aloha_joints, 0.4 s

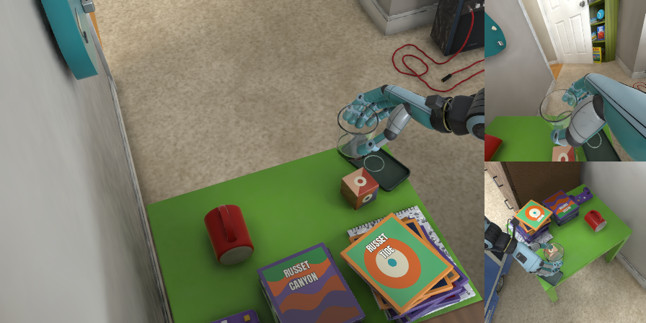R joints 113 15 55 92 -21 -42 70, 77 -664 588, 46 -61 -64, -79 -61 1, 68, tips 18 12 148, 25 97 149, 5 98 149, -15 92 145, -33 93 130. Camera 780 -484 1448, -50 -33 -80, -46 88 -8
[1.976, 0.264, 0.955, 1.612, -0.359, -0.740, 1.219, 0.60, 0.018, 0.012, 0.148, 0.025, 0.097, 0.149, 0.005, 0.098, 0.149, -0.015, 0.092, 0.145, -0.033, 0.093, 0.130]

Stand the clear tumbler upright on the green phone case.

[2.144, 0.382, 0.952, 1.565, -0.709, -0.840, 1.280, 0.47, 0.020, 0.038, 0.144, 0.024, 0.082, 0.147, 0.005, 0.088, 0.147, -0.015, 0.090, 0.145, -0.033, 0.093, 0.130]
